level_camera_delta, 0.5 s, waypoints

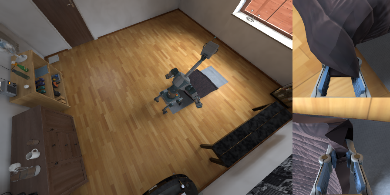R 1023 2065 824, 18 98 10, -82 20 -54, 14. L 718 2083 1395, 27 96 3, -19 8 -98, 9. Base. Camera 2246, -3 91 41, 100 3 0

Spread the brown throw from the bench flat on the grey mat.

R465580480499500501493 L469570482495500507497 B500500500
